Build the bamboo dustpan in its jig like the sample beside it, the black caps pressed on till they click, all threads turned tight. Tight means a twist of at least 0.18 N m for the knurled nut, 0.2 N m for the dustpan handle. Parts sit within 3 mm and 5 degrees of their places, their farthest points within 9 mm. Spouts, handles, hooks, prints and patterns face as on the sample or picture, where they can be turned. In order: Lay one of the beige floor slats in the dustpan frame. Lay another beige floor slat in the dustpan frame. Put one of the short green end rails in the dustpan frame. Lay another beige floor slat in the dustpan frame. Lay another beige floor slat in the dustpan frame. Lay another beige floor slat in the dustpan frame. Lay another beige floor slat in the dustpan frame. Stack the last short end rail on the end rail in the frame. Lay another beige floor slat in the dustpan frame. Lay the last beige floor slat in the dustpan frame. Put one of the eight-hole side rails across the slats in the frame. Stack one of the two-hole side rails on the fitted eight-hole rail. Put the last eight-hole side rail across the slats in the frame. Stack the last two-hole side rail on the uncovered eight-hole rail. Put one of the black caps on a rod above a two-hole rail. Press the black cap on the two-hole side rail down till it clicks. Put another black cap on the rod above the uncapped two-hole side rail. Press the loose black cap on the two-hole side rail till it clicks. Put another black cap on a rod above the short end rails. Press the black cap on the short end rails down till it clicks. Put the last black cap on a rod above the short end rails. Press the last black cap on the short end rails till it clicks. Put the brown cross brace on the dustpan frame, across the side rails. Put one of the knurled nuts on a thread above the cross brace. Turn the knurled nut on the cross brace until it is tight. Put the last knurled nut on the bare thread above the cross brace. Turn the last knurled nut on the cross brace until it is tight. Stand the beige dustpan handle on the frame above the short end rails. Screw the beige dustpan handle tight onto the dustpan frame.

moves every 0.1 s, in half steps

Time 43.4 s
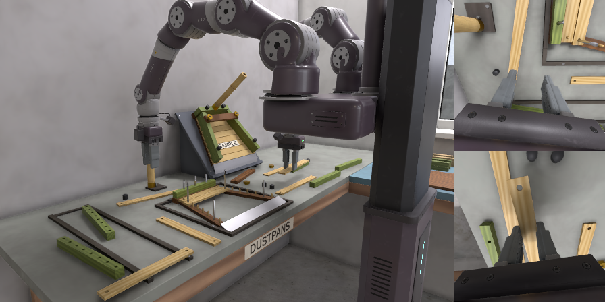C512 R563589554501600500418501558026e563462553 L437573499500600501561501421044e476464470

R421496420500504502500
R421496420
R420496418498502500500
R420496418498504500500
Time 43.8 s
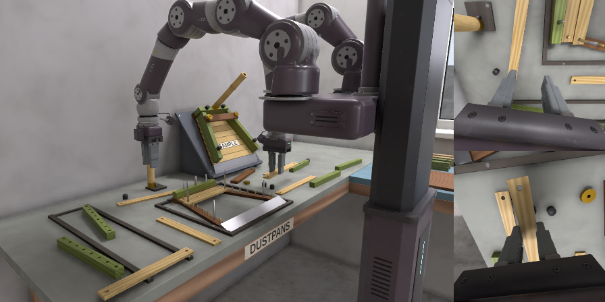C512 R544589535501600501420500560026e545462537 L437573499500600500561501421044e476464470

R419496420
R419496422498502502500
R419496422498502502500
R421494420500504502500
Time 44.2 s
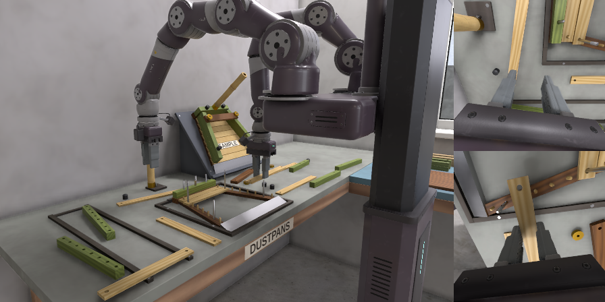C512 R527588518501600500421500561026e534461519 L437573499500600500561501421044e476464470

R419494420
R417496421500504500500
R415496421
R415494421
